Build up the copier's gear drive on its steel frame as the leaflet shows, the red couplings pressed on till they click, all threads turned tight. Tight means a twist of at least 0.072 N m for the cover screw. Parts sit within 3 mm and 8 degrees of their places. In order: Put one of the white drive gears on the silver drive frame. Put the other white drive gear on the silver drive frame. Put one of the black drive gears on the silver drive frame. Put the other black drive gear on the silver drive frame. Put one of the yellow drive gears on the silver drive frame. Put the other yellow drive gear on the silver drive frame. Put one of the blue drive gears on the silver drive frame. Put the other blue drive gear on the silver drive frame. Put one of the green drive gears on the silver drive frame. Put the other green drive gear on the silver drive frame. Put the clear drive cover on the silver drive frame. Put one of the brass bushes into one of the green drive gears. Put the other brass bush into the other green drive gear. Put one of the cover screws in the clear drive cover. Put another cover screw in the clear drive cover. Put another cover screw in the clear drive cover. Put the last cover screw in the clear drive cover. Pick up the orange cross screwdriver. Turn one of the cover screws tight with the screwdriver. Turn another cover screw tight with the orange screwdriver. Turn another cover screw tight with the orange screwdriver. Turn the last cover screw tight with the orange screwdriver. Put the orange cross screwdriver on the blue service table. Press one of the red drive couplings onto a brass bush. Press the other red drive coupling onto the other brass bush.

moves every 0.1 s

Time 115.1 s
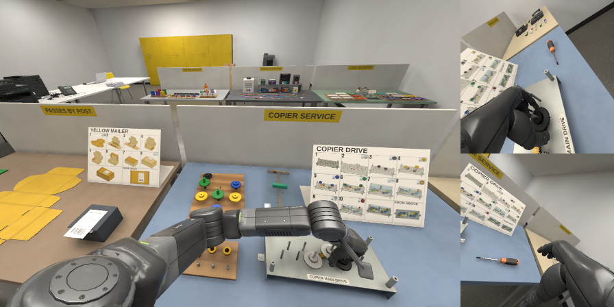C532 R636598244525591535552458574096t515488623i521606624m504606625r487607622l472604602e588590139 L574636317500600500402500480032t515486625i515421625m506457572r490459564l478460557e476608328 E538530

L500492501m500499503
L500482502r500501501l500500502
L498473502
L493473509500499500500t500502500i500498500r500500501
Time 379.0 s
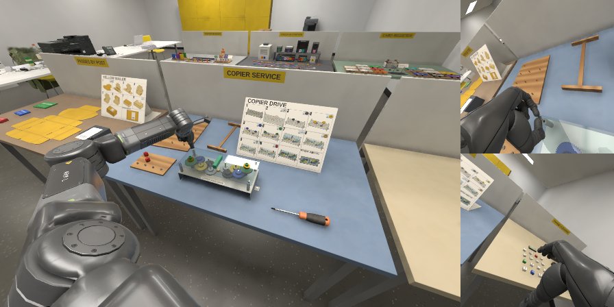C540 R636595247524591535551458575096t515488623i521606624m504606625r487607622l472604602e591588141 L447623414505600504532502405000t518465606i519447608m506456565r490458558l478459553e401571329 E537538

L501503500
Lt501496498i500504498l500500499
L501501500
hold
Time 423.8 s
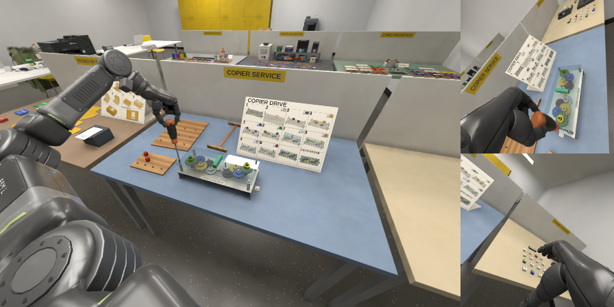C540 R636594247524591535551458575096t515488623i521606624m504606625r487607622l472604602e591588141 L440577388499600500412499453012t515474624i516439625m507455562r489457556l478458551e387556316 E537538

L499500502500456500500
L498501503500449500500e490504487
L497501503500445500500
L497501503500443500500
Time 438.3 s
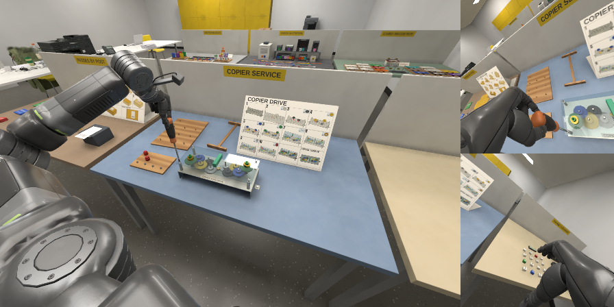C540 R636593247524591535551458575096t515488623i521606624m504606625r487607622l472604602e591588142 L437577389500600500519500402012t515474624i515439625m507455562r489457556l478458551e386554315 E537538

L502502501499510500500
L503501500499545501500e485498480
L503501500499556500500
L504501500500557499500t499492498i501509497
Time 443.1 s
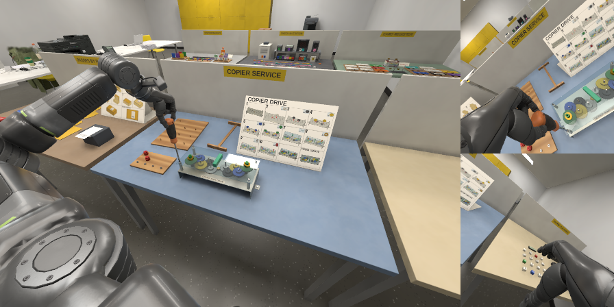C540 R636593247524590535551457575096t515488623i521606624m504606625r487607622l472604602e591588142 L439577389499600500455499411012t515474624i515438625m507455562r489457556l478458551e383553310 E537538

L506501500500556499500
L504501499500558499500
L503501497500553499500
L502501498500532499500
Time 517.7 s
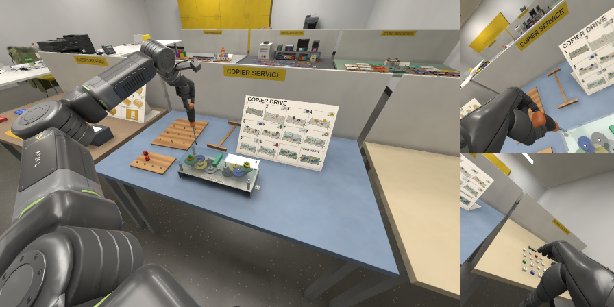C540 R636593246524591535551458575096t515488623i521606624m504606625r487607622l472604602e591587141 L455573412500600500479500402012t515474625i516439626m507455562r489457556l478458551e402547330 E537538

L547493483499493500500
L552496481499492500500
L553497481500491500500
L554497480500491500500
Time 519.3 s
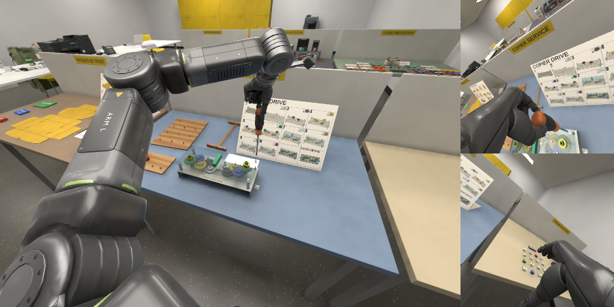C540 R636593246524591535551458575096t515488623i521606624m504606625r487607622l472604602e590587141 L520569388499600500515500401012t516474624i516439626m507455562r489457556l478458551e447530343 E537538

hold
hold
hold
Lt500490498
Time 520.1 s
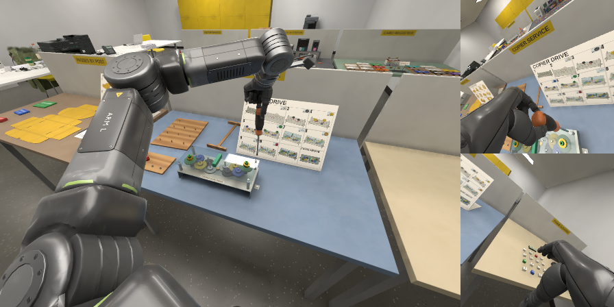C540 R636593246524591535551458575096t515488623i521606624m504606625r487607622l472604602e590587141 L519569388500600500515500401012t516474624i516439626m507455562r489457556l478458551e447530343 E537538

hold
hold
hold
hold
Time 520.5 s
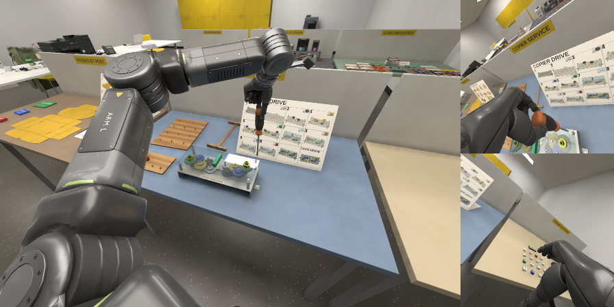C540 R636593246524591535551458575096t515488623i521606624m504606625r487607622l472604602e590587141 L519569388499600500516500401012t516474624i516439626m507455562r489457556l478458551e447530343 E537538

L499500501
L498501501
L497503500
L497504500
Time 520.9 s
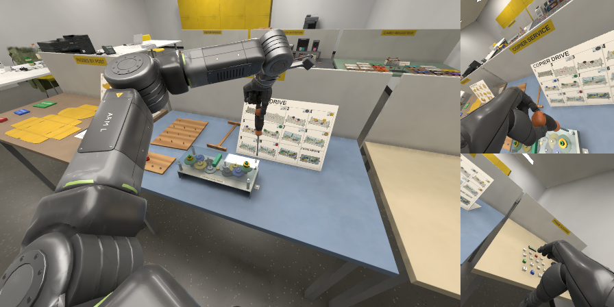C540 R636593246524591535551458575096t515488623i521606624m504606625r487607622l472604602e590587141 L519570388499600500516500401012t516474624i516439626m507455562r489457556l478458551e446530343 E537538

L497506500
L498506500
L499506500
L499505501
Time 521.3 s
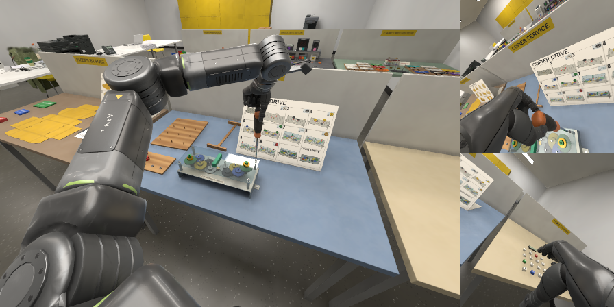C540 R636593246524591535551458575096t515488623i521606624m504606625r487607622l472604602e590587141 L518572388499600500516500401012t516474624i516439626m507455562r489457556l478458551e446531344 E537538

L499504501
L499502500
hold
hold
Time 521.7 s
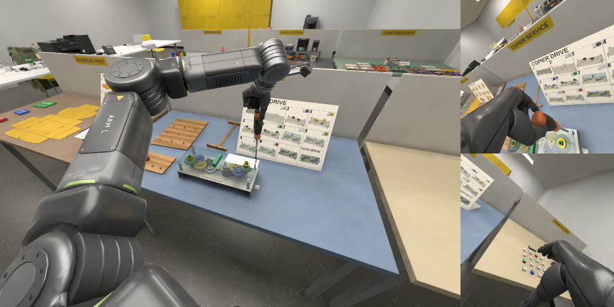C540 R636593246524591535551458575096t515488623i521606624m504606625r487607622l472604602e590587141 L518574388499600500516500401012t516474624i516439626m507455562r489457556l478458551e446532344 E537538

hold
Lt499490498
hold
hold
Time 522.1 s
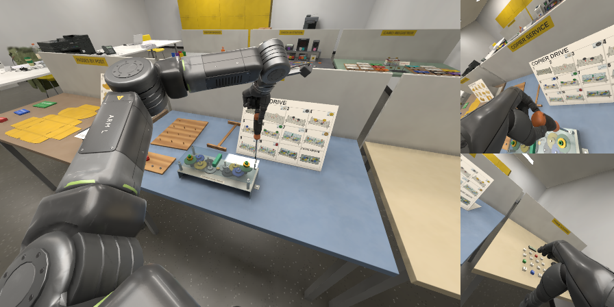C540 R636593246524591535551458575096t515488623i521606624m504606625r487607622l472604602e590587141 L518574388499600500516500401012t514474624i516439626m507455562r489457556l478458551e445532344 E537538

hold
hold
hold
L499500500
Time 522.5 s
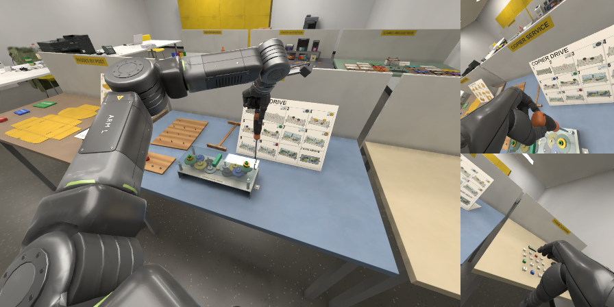C540 R636593246524591535551458575096t515488623i521606624m504606625r487607622l472604602e590587141 L518574388499600500516500401012t514474624i516439626m507455562r489457556l478458551e445532344 E537538

L500501500
L500502500t502490498
L500502500
L499502500
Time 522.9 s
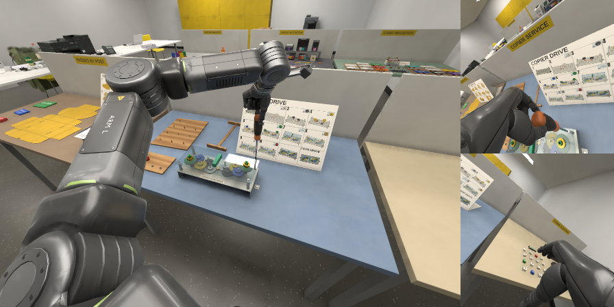C540 R636593246524591535551458575096t515488623i521606624m504606625r487607622l472604602e590587141 L519575388499600500516500401012t515474624i516439626m507455562r489457556l478458551e446532344 E537538

L499501500
L499501500
L499501500
L499501500
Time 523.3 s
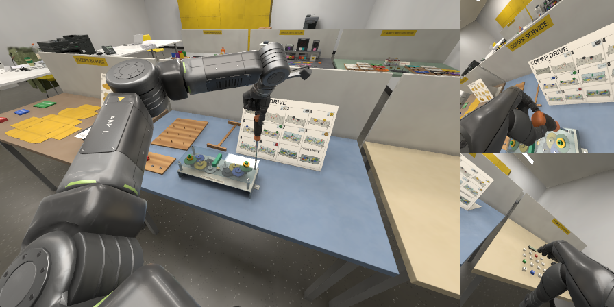C540 R636593246524591535551458575096t515488623i521606624m504606625r487607622l472604602e590587141 L519576388499600500516500401012t515474624i516439626m507455562r489457556l478458551e446533344 E537538

L499501500
L499502500
hold
L499499500
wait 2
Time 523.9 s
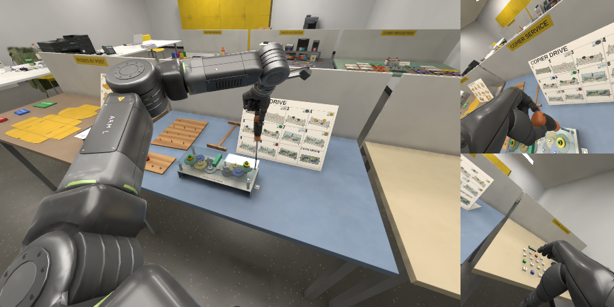C540 R636593246524591535551458575096t515488623i521606624m504606625r487607622l472604602e590587141 L518576388499600500516500401012t515474624i516439626m507455562r489457556l478458551e445533344 E537538

hold
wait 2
L501501502500511500500
L502502502500523500500
L502502502500537500500
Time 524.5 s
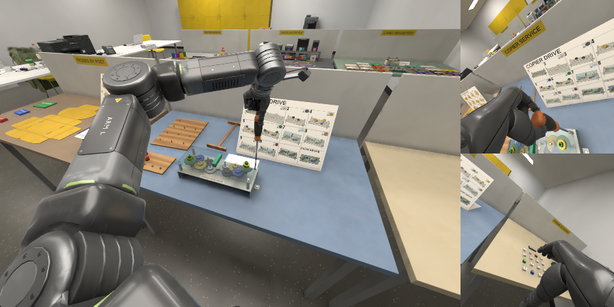C540 R636593246524591535551458575096t515488623i521606624m504606625r487607622l472604602e590587141 L519576388499600500501500400012t515474624i516439626m507455562r489457556l478458551e442534344 E537538

L502502501499548500500e468513498
L502502500499554499500
L503501499500555499500
L503501499500553499500
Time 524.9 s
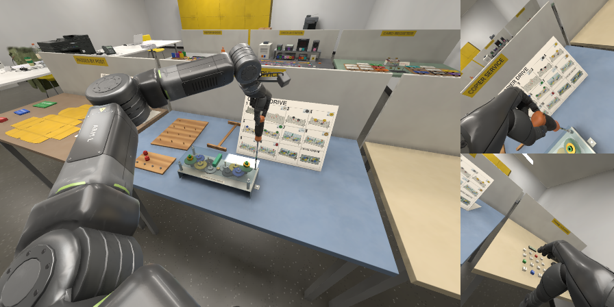C540 R636593246524591535551458575096t515488623i521606624m504606625r487607622l472604602e591587141 L521576388499600500436499423012t515474624i516439626m507455562r489457556l478458551e432540344 E537538

L503501499500551499500e498513502
L503501498500550499500
L503500497500552499500
L502500497500542499500
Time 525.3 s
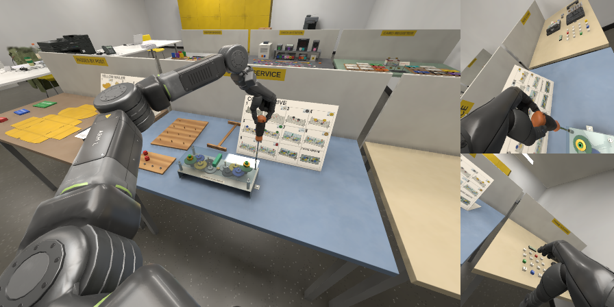C540 R636593246524591535551458575096t515488623i521606624m504606625r487607622l472604602e590587141 L522576387499600501401499484012t515474624i516439626m507455562r489457556l478458551e435545345 E537538

L501500498500522499500
hold
hold
hold
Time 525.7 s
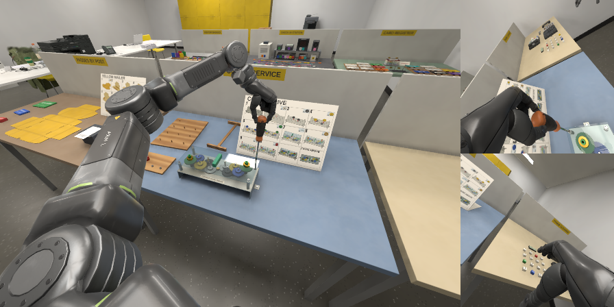C540 R636593246524591535551458575096t515488623i521606624m504606625r487607622l472604602e590587141 L522576386500600501400500504012t515474624i516439626m507455562r489457556l478458551e438546346 E537538

L499499501500498500500
L500497501500496500500
L500497501500490500500e494494497
L499498501500484500500
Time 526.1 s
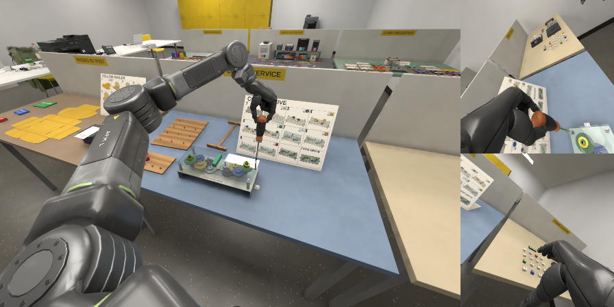C540 R636593246524591535551458575096t515488623i521606624m504606625r487607622l472604602e590587141 L522576386500600500400500497012t515474624i516439626m507455562r489457556l478458551e437545346 E537538

L498498502500475500500
L497499502500465500500
L497499502500457500500
L497500502500452500500e493485495
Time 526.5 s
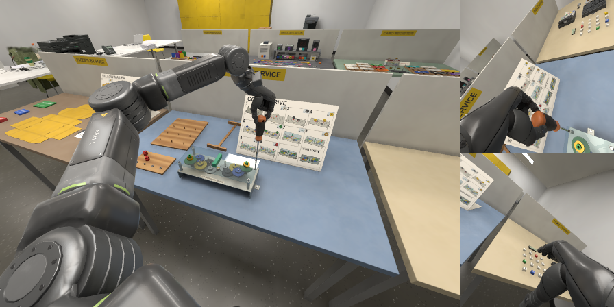C540 R636593246524591535551458575096t515488623i521606624m504606625r487607622l472604602e591587141 L521576387499600500412499453012t515474624i516439626m507455562r489457556l478458551e431542344 E537538

L497500502500449500500
L497500502500447500500
L496501502500445500500
L495502501500442500500e534484502
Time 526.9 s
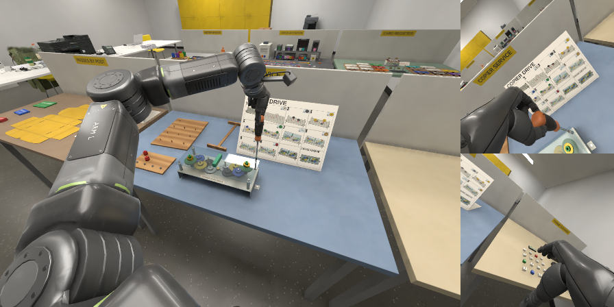C540 R636593246524591535551458575096t515488623i521606624m504606625r487607622l472604602e590587141 L520576388500600500466499406012t515474624i516439626m507455562r489457556l478458551e436536344 E537538

L496502500500454500500e531486501
L500502500500496501500e504498500
L502501501500536501500e477510499
L502501501500554500500
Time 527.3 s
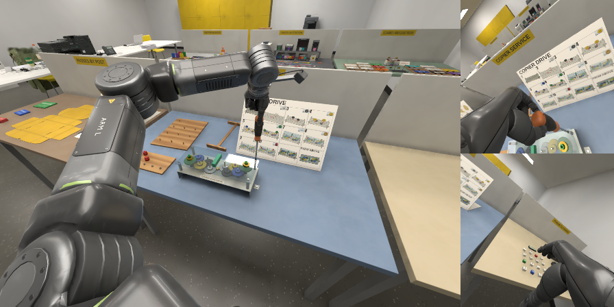C540 R636594246524591535551458575096t515488623i521606624m504606625r487607622l472604602e590587141 L519576388499600500480500402012t515474624i516439626m507455562r489457556l478458551e437534344 E537538

L502501500500556500500
L503501499500554500500
L504501498500553499500e492513501
L503501498499552499500
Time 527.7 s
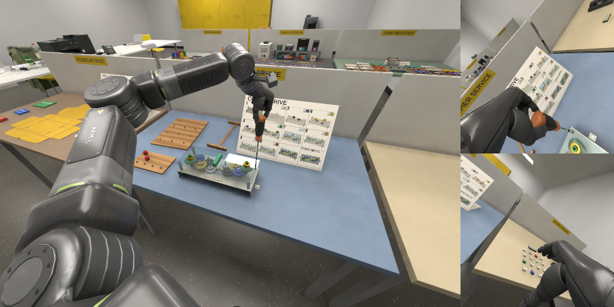C540 R636593246524591535551458575096t515488623i521606624m504606625r487607622l472604602e591587141 L521576387499600501418499443012t515474624i516439626m507455562r489457556l478458551e431541344 E537538

Re500499500 L503501497500551499500e514520507
L502500497500548499500e524528509
L501499498499531499500
L500498500499509499500e509511503
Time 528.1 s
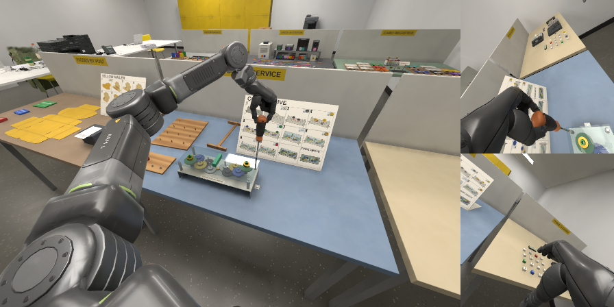C540 R636593246524591535551458575096t515488623i521606624m504606625r487607622l472604602e590587141 L522576386500600501400500500012t515474624i516439626m507455562r489457556l478458551e438549346 E537538

L499497500500493500500
L498497500500484500500
L498498501500474500500
L498499502500465500500
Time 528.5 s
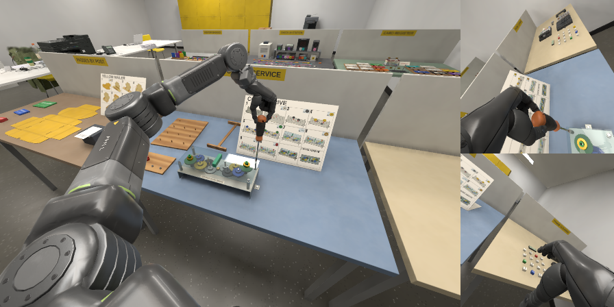C540 R636593246524591535551458575096t515488623i521606624m504606625r487607622l472604602e590587141 L522576387499600500402499481012t515474624i516439626m507455562r489457556l478458551e435550346 E537538

L497500503500456500500
L497500503500451500500
L497500502500447500500
L496501501500444500500
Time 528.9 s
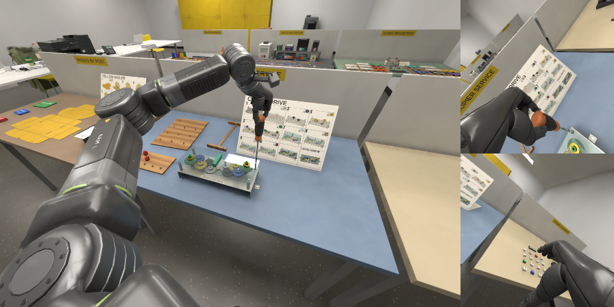C540 R636593246524591535551458575096t515488623i521606624m504606625r487607622l472604602e591587141 L521576388499600500434499424012t515474624i516439626m507455562r489457556l478458551e433547345 E537538

L496501501500442500500
L495502501500439500500
L497502500500460500500
L501502500500505501500
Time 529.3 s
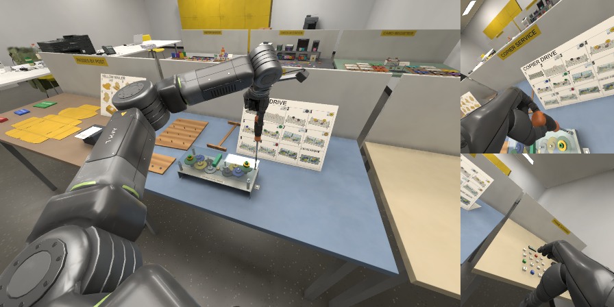C540 R636593246524591535551458575096t515488623i521606624m504606625r487607622l472604602e590587141 L519576388500600500502500400012t515474624i516439626m507455562r489457556l478458551e443544347 E537538

L502502501499542501500
L501502501499557500500
L502501500500559500500
L503501498500557499500
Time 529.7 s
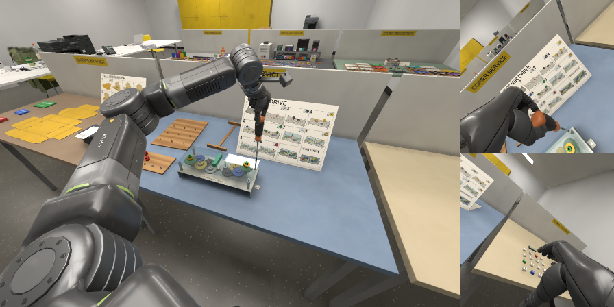C540 R636593247524591535551458575096t515488623i521606624m504606625r487607622l472604602e591587141 L521576388499600500440499420012t515474624i516439626m507455562r489457556l478458551e434548346 E537538

L504501498500554499500e496509500
L503501498500553499500e506508502
L503501497500555499500
L502500497499543499500
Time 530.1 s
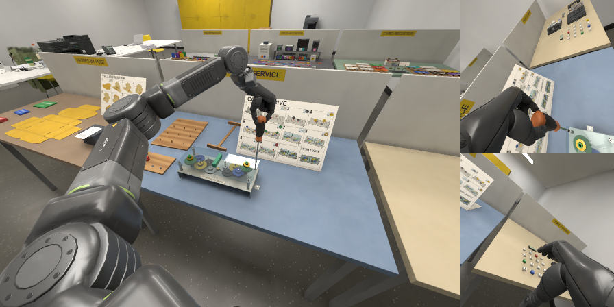C540 R636594246524591535551458575096t515488623i521606624m504606625r487607622l472604602e590587141 L522576387499600501401499484012t515474624i516439626m507455562r489457556l478458551e436552346 E537538

L501498498499520499500
L500497500500500500500
L499497501500489500500
L498498501500479500500
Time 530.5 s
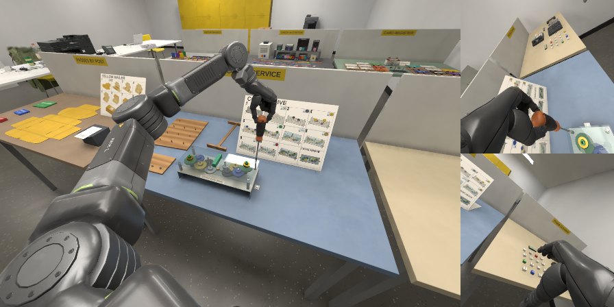C540 R636593246524591535551458575096t515488623i521606624m504606625r487607622l472604602e590587141 L522576386499600501400499495012t515474624i516439626m507455562r489457556l478458551e438552347 E537538

L498499502500469499500e482495496
L498499502500460500500
L497499502500453500500
L496500502500448500500
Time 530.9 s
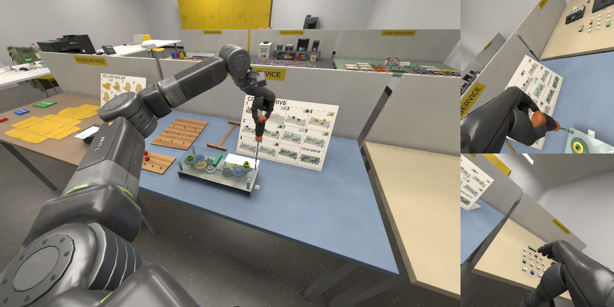C540 R636593246524591535551458575096t515488623i521606624m504606625r487607622l472604602e591587141 L521576387499600500416499446012t515474624i516439626m507455562r489457556l478458551e432549345 E537538

L496501502500444500500
L496501502500442500500
L496502501500439500500
L496502500500445500500
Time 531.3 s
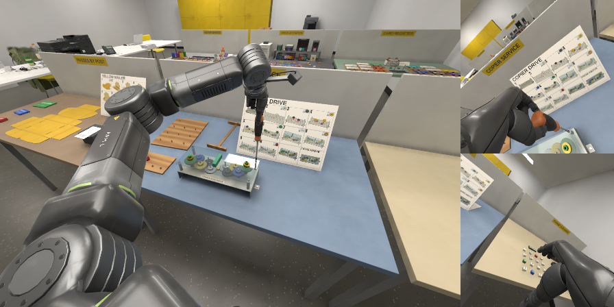C540 R636593246524591535551458575096t515488623i521606624m504606625r487607622l472604602e591587141 L519576388500600500481500402012t515474624i516439626m507455562r489457556l478458551e439546347 E537538

L499502500500486501500
L502502501499530501500
L502502501499555501500
L502502499500561500500
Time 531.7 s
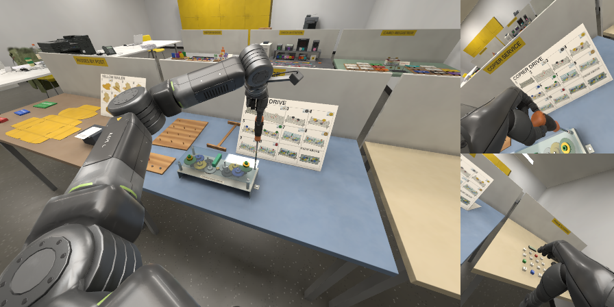C540 R636593247524591535551458575096t515488623i521606624m504606625r487607622l472604602e590587141 L520576388499600500464499407012t515474624i516439626m507455562r489457556l478458551e437548346 E537538

L503502498500559499500
L504501498500556499500
L504501498499554499500e503507501
L503501498499555499500
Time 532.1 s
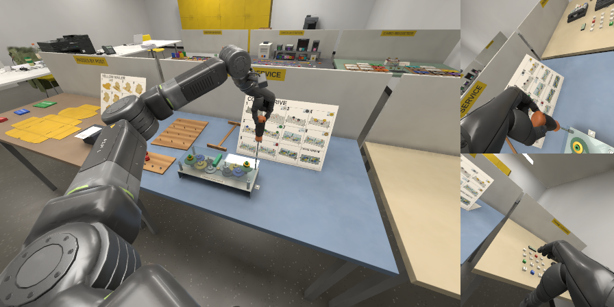C540 R636593246524591535551458575096t515488623i521606624m504606625r487607622l472604602e591587141 L522576387499600500409499460012t515474624i516439626m507455562r489457556l478458551e434552346 E537538

L502501498500548499500
L502501498500530498500
hold
hold
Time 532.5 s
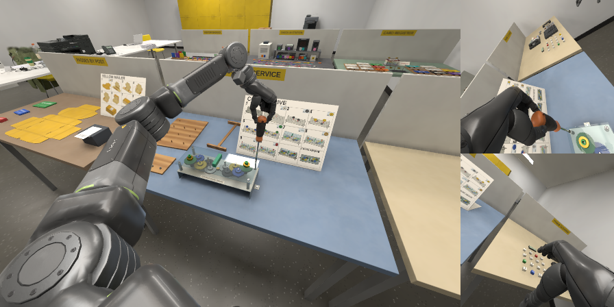C540 R636593246524591535551458575096t515488623i521606624m504606625r487607622l472604602e590587141 L522576386500600501400500503012t515474624i516439626m507455562r489457556l478458551e439553347 E537538

hold
L499499500499498500500
L499498501500495500500
L500497501500491500500
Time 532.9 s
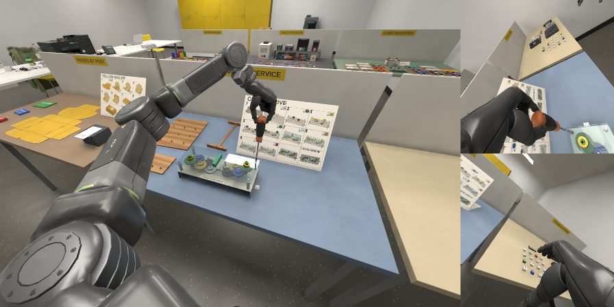C540 R636593246524591535551458575096t515488623i521606624m504606625r487607622l472604602e590587141 L522576386500600501400500500012t515474624i516439626m507455562r489457556l478458551e439553347 E537538

L500498501500485500500
L498498502500474500500
L497499502500465500500
L497499502500457500500e485490496
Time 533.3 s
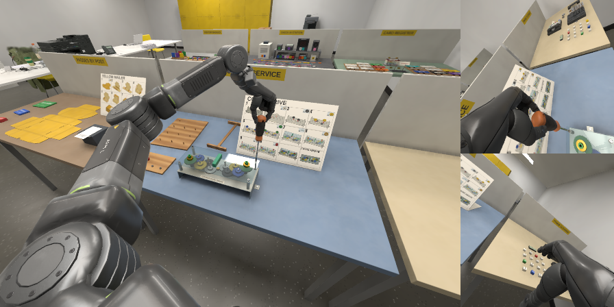C540 R636593246524591535551458575096t515488623i521606624m504606625r487607622l472604602e590587141 L521576387499600500405499468012t515474624i516439626m507455562r489457556l478458551e434552346 E537538

L497500502500450500500
L496500502500446500500
L496501502500443500500
L496502501500440500500
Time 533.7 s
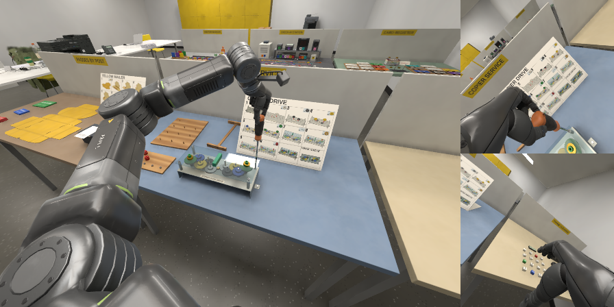C540 R636593246524591535551458575096t515488623i521606624m504606625r487607622l472604602e591587141 L520575388499600500451500413012t515474624i516439626m507455562r489457556l478458551e435547346 E537538

L496502500500438500500
L498502500500464500500
L501503501500511501500
L502502501499546501500
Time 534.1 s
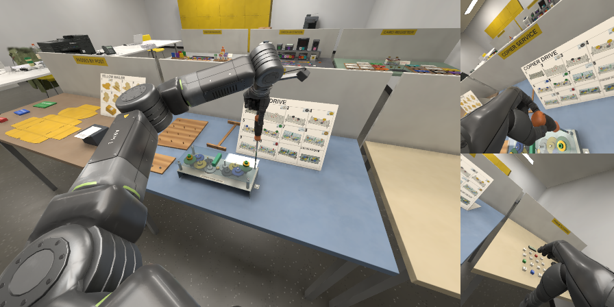C540 R635593246524591535551458575096t515488623i521606624m504606625r487607622l472604602e590587141 L519576388500600500493500400012t515474624i516439626m507455562r489457556l478458551e441546347 E537538

L501502500499559500500
L502502499499560500500
L504501498500559499500
L505501498500557499500
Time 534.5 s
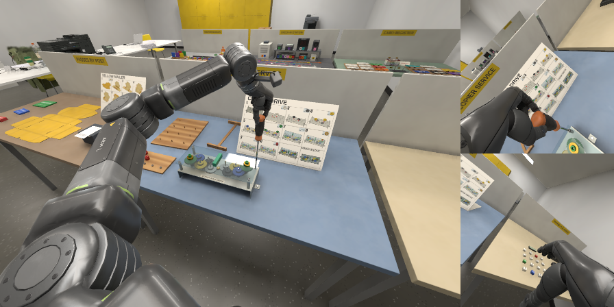C540 R636593246524591535551458575096t515488623i521606624m504606625r487607622l472604602e591587141 L521576387499600500423499436012t515474624i516439626m507455562r489457556l478458551e433551346 E537538

L503501498500556499500
L502501497500553499500
L502500497499537499500
L501498498499514499500
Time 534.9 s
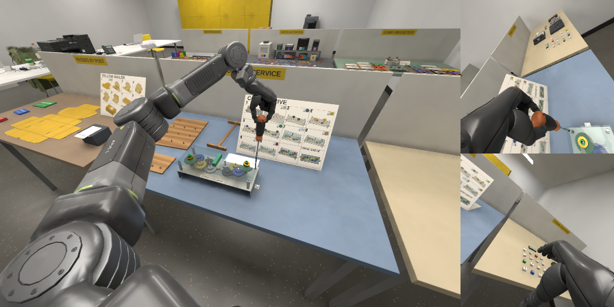C540 R636593246524591535551458575096t515488623i521606624m504606625r487607622l472604602e590587141 L522576386499600501400499499012t515474624i516439626m507455562r489457556l478458551e439554347 E537538

L500497500499496499500
L499497501500487499500
L498498502500477500500
L498499502500467500500e483494496
